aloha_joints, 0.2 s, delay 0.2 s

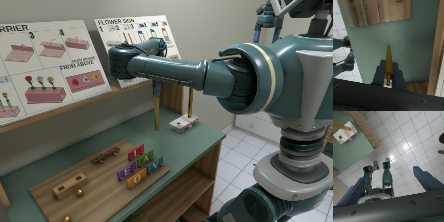R joints 143 51 -112 112 -53 98 -123, 355 -219 465, 0 0 -100, 0 -100 0, 110. L joints 97 52 -97 98 -86 88 -45, 480 265 267, 0 1 -100, 100 0 1, 16. Torso joints 444. Base. Camera -320 621 639, 79 -40 -47, -45 -89 1
[1.701, 0.914, -1.695, 1.708, -1.503, 1.541, -0.778, 0.14, 2.503, 0.892, -1.962, 1.961, -0.922, 1.703, -2.145, 1.00, 0.444, 0.000, 0.000, 0.000]

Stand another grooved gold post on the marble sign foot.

[1.686, 0.684, -1.687, 1.584, -1.489, 1.527, -1.280, 0.01, 2.502, 0.893, -1.963, 1.963, -0.923, 1.702, -2.144, 1.00, 0.444, 0.000, 0.000, 0.000]
